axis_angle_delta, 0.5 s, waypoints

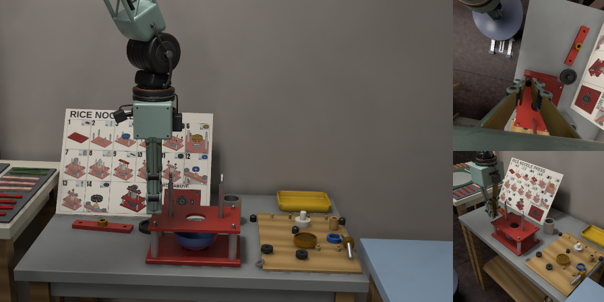R 549 188 909, 0 0 -100, 34 94 0, 16. Camera 194 -965 1406, 40 87 -30, 91 -41 3

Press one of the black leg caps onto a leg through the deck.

position: 0.0 0.0 -2.8; gripper: 0.8
